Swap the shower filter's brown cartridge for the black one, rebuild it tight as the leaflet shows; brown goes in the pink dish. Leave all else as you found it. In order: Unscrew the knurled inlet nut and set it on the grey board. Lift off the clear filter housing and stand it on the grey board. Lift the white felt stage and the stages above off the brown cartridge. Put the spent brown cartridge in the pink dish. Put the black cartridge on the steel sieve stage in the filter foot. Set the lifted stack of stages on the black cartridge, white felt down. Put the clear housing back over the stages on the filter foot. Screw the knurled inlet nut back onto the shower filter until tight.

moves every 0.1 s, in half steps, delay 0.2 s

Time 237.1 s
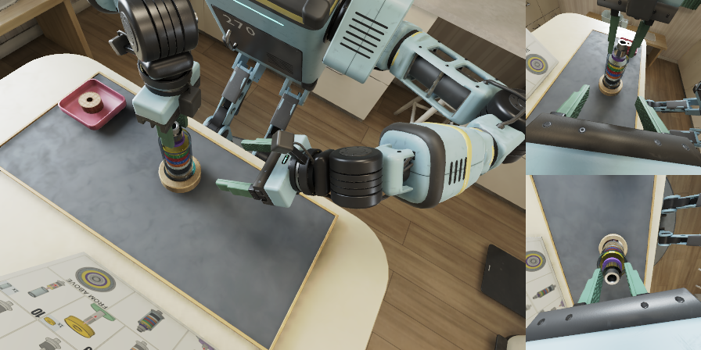C561 R480617329500600500522500598039e440554396 L506617316426557535543500590082e618585326

R502500499500394500500
R500500500500394500500
R498500501501394502500
R500500500501394502500
R500500500502392499500
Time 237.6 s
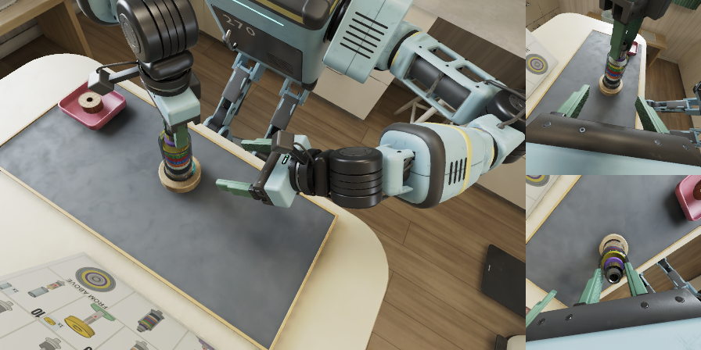C561 R480617329500600500431500573039e436561393 L506617316426557535543500590082e618585326

R500500500502394499500
R499500498500394500500
R500502500500394500500e496512495
R500502500500392500500
R500500500501394502500
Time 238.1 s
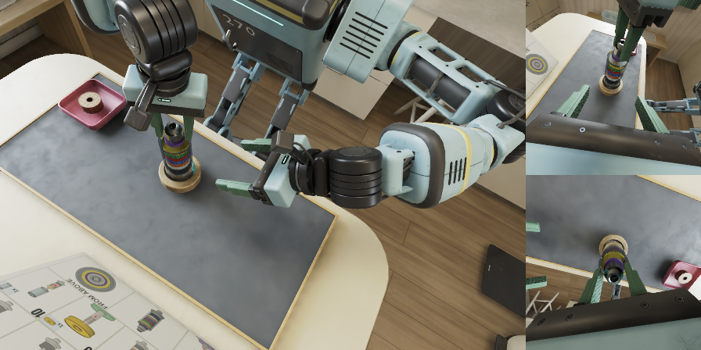C561 R480617329500600500402500482039e434566392 L506617316426557535543500590082e618585326

R500500500501394502500e500506497
R502500499500392500500
R500500500500392500500
R500502500500392500500
R500500500500394500500
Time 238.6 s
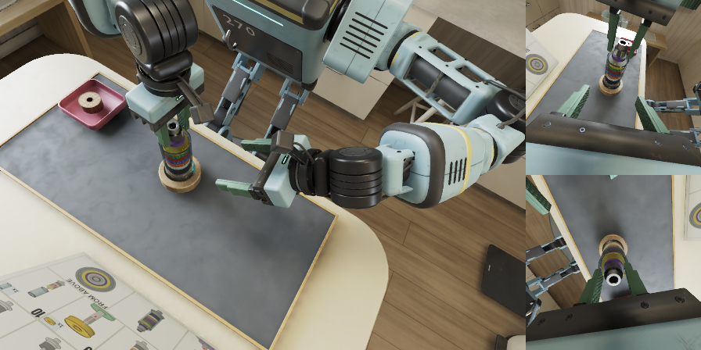C561 R480617329500600500461500408039e433569391 L506617316426557535543500590082e618585326

R500500500501394502500
R500500500501394502500
R500500500501394502500
R498500501501394502500
R500500500500392500500e497506500
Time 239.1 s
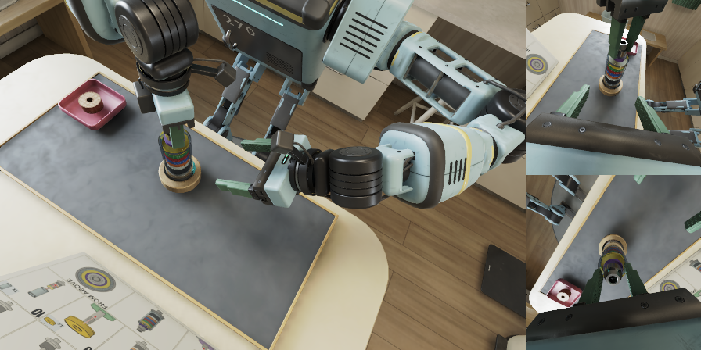C561 R480617329500600500555500416039e432574389 L506617316426557535543500590082e618585326

R500502500502394499500
R500500500501394502500
R500500500501392502500
R500500500501396502500
R500500500500434500500
